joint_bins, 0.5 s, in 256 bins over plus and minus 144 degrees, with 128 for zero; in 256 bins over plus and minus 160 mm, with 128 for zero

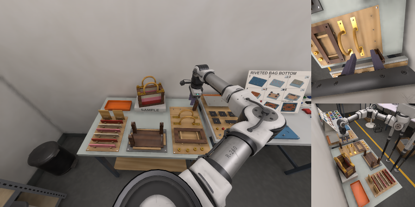R joints 60 98 -96 77 -80 86 -74, 806 -221 156, 0 1 -100, 100 0 0, 40. Torso joints 676. Base. Camera 252 3 665, 72 3 -70, 4 -100 0

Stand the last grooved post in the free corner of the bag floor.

119 125 127 105 127 129 114 94 128 128 128 128
